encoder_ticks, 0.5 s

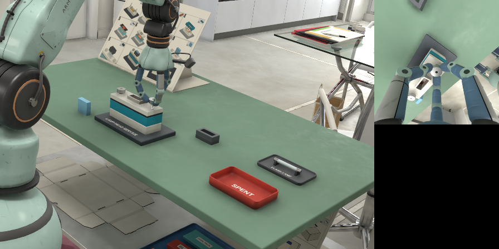R joints -15 23 99 -4 48 -168, 466 131 93, 0 0 -100, -100 -9 0, 19, tips 0 -17 146, 16 8 146, -15 9 146. Torso joints 230. Base. Camera -503 -867 629, 68 61 -40, 70 -71 10
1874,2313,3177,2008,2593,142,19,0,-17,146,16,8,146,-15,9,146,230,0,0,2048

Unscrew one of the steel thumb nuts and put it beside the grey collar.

1935,2305,3151,2021,2624,531,4,0,-8,142,3,1,139,-2,2,140,230,0,0,2048
